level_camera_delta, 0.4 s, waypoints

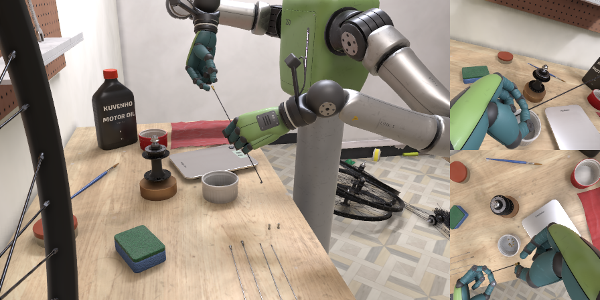R -38 212 942, 41 56 -72, -57 77 28, 4, tips 15 33 124, 16 61 126, 7 43 74, -10 41 66, -22 39 60. L 24 310 822, -38 64 67, 88 1 48, 0, tips 18 -39 106, 19 -51 108, 7 -44 68, -10 -42 60, -22 -40 54. Camera 469, 0 38 92, 100 0 0

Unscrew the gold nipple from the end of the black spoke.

R506507488502499501496t499505500i500492500m500500500l500500500 Lt501498499i500502499m500500500r500500500l500500500
